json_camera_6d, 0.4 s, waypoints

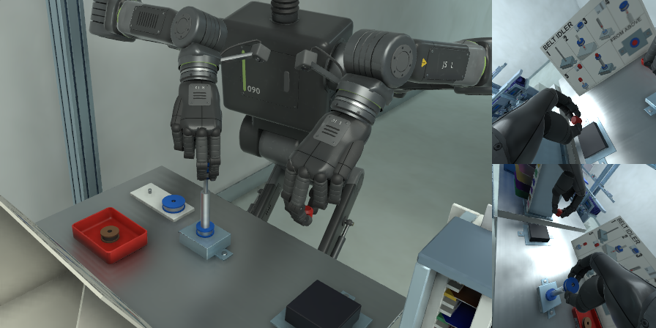R -63 7 863, -4 89 46, 7 46 -89, 21, tips 15 27 124, 23 63 125, 6 63 125, -10 42 56, -22 41 51. L 83 62 720, -5 87 50, 66 -35 67, 9, tips 15 -34 124, 24 -59 125, 6 -59 125, -10 -43 56, -22 -42 51. Camera 588, 5 -87 -49
{"right": {"position": [-0.063, 0.007, 0.863], "rotation": [0.997, 0.006, 0.083, 0.071, 0.458, -0.886], "gripper": 0.021, "thumb": [0.015, 0.027, 0.124], "index": [0.023, 0.063, 0.125], "middle": [0.006, 0.063, 0.125], "ring": [-0.010, 0.042, 0.056], "little": [-0.022, 0.041, 0.051]}, "left": {"position": [0.083, 0.062, 0.720], "rotation": [-0.750, -0.360, 0.554, 0.659, -0.346, 0.668], "gripper": 0.009, "thumb": [0.015, -0.034, 0.124], "index": [0.024, -0.059, 0.125], "middle": [0.006, -0.059, 0.125], "ring": [-0.010, -0.043, 0.056], "little": [-0.022, -0.042, 0.051]}}

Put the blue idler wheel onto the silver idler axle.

{"right": {"position": [-0.064, 0.009, 0.863], "rotation": [0.996, 0.006, 0.084, 0.072, 0.458, -0.886], "gripper": 0.006, "thumb": [0.016, 0.037, 0.122], "index": [0.023, 0.058, 0.123], "middle": [0.006, 0.060, 0.123], "ring": [-0.011, 0.042, 0.056], "little": [-0.021, 0.040, 0.052]}, "left": {"position": [0.083, 0.062, 0.720], "rotation": [-0.751, -0.360, 0.554, 0.659, -0.346, 0.668], "gripper": 0.000, "thumb": [0.015, -0.042, 0.122], "index": [0.023, -0.055, 0.124], "middle": [0.006, -0.054, 0.124], "ring": [-0.010, -0.043, 0.056], "little": [-0.022, -0.041, 0.051]}}
